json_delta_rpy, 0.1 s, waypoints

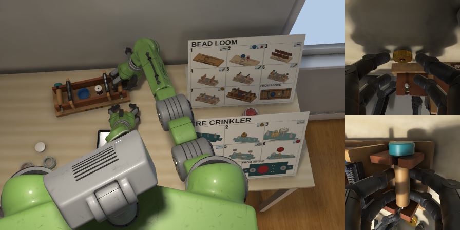R 621 79 47, -8 49 -87, 15 -85 -50, 15, tips 18 -16 145, 18 16 145, -18 15 145, -18 -16 145. L 516 62 27, 71 0 -71, -1 100 -1, 35, tips 18 26 147, 18 -25 146, -18 -25 146, -18 25 147. Base. Camera -89 -91 1469, 37 -2 -93, -6 -100 0

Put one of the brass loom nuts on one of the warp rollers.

{"right": {"position": {"x": -1.5, "y": -0.3, "z": -4.6}, "rotation": {"roll": -0.8, "pitch": -0.1, "yaw": -0.2}, "grip": 0.01, "thumb": {"thumb_x": 0.0, "thumb_y": 22.0, "thumb_z": -11.4}, "index": {"index_x": 0.0, "index_y": -28.2, "index_z": -14.4}, "middle": {"middle_x": 0.0, "middle_y": -27.1, "middle_z": -13.0}, "ring": {"ring_x": 0.0, "ring_y": 27.4, "ring_z": -13.9}}, "left": {"position": {"x": -0.4, "y": -0.3, "z": -0.5}, "grip": 0.13, "thumb": {"thumb_x": 0.0, "thumb_y": -11.0, "thumb_z": 0.0}, "index": {"index_x": 0.0, "index_y": 11.0, "index_z": 0.0}, "middle": {"middle_x": 0.0, "middle_y": 11.0, "middle_z": 0.0}, "ring": {"ring_x": 0.0, "ring_y": -11.0, "ring_z": 0.0}}, "base": {"forward": -0.6, "left": 0.5, "turn_left": 0.0}}
